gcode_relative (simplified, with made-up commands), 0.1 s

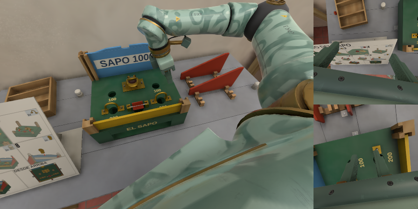R 403 -304 210, -10 -25 -96, -94 33 1, 33. L 484 220 432, 44 -2 -90, -54 -80 -25, 110. Base. Head -34 54. Camera 104 -41 569, 48 -33 -81, -57 -82 0

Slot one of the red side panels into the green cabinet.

T1 G91 G1 X4.5 Y-22.6 Z-1.2 A-0.5 B0.3 C0.0 S33.5
